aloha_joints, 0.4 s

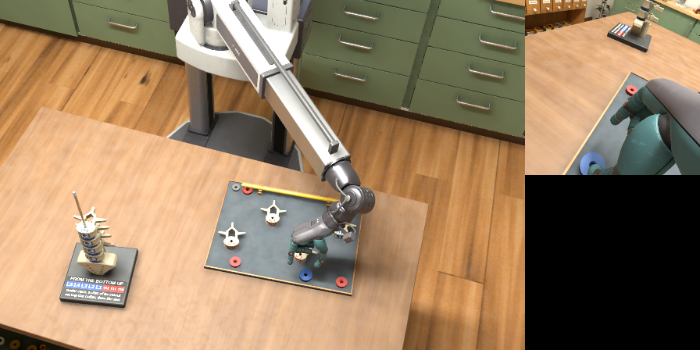R joints -45 86 291 -41 -93 131, 698 451 76, 34 6 -94, 19 -98 1, 32, tips 15 13 122, 15 82 123, 6 36 87, -9 31 78, -18 32 70. Torso joints 629. Base. Camera 1570 564 1615, -58 -15 -80, -29 96 3
[-0.785, 1.504, 0.291, -0.723, -1.628, 2.285, 0.34, 0.015, 0.013, 0.122, 0.015, 0.082, 0.123, 0.006, 0.036, 0.087, -0.009, 0.031, 0.078, -0.018, 0.032, 0.070, 0.629, 0.000, 0.000, 0.000]

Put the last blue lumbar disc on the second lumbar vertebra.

[-0.796, 1.480, 0.298, -0.716, -1.615, 2.307, 0.34, 0.015, 0.012, 0.122, 0.015, 0.082, 0.123, 0.006, 0.036, 0.087, -0.009, 0.032, 0.077, -0.018, 0.032, 0.071, 0.630, 0.000, 0.000, 0.000]
